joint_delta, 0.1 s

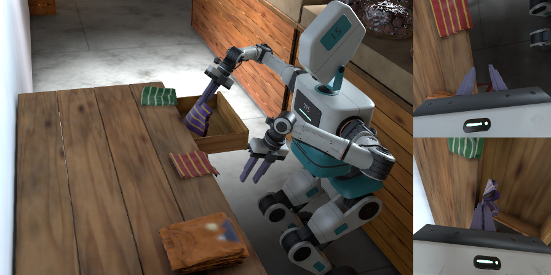R joints 105 82 -84 125 -95 74 -45, 479 -322 865, 59 14 -79, -80 4 -59, 4. L joints 126 60 -106 105 -72 81 -47, 486 258 881, 27 -20 -94, -96 -1 -28, 40. Torso joints 142. Base. Camera 1077 1447 1864, -29 -80 -53, -95 30 6

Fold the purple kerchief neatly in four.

R521468526455540550484502 L500501500500500500500500 B500500500
